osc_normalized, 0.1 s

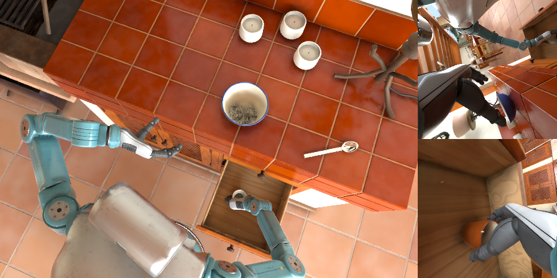R 456 -238 366, 42 0 -91, -45 87 -21, 69, tips 15 -2 125, 21 83 125, 4 83 125. L 489 61 975, 78 -45 -42, 50 87 0, 95, tips 15 8 124, 21 -102 126, 5 -102 126. Camera 305 -156 1857, 24 10 -97, 37 -93 -1

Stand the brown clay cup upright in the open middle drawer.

[0.001, -0.001, -0.023, 0.000, 0.000, 0.000, -0.13, 0.000, 0.000, 0.000, 0.000, 0.000, 0.000, 0.000, 0.000, 0.000, 0.000, 0.000, 0.000, 0.000, 0.000, 0.000, -0.98, 0.000, 0.000, 0.000, 0.000, 0.000, 0.000, 0.000, 0.000, 0.000]
